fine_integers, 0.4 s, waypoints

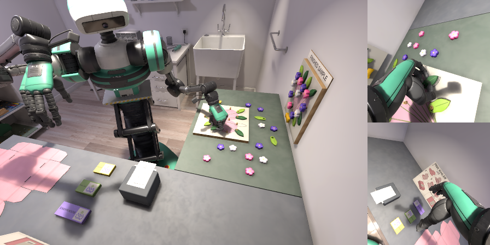R 487 -96 390, 0 0 -100, 100 0 0, 96, tips 15 -12 123, 21 106 124, 4 106 125, -13 107 122, -28 104 102. L 317 455 33, -8 -5 -100, -92 -38 9, 12, tips 17 -28 107, 18 -65 108, 7 -44 66, -10 -41 59, -21 -41 53. Base. Camera 961 198 667, -75 10 -65, 19 98 -7
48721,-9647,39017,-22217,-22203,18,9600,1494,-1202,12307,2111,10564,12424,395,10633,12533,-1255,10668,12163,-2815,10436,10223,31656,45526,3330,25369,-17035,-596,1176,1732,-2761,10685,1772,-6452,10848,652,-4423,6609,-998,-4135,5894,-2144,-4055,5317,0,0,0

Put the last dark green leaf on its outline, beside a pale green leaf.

48733,-9659,39013,-22215,-22202,16,9600,1492,-1200,12307,2112,10562,12425,393,10631,12533,-1256,10666,12164,-2815,10434,10224,31540,45565,2708,25368,-17033,-608,0,1678,-2951,10516,1845,-6020,10658,653,-4422,6619,-1009,-4135,5912,-2106,-4056,5312,-1,-9,-6
